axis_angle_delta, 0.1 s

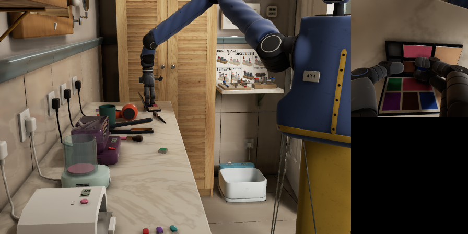R 60 -981 18, 4 4 -100, 63 78 6, 20, tips 0 -23 159, 15 20 160, -15 20 160. Base. Camera 1595 424 441, -76 -60 -23, -62 79 0

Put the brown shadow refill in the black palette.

position: 0.0 0.0 0.1; gripper: 2.5; thumb: 0.0 -0.3 0.0; index: 0.0 0.3 0.0; middle: 0.0 0.3 0.0
base: 0.0 0.0 0.0
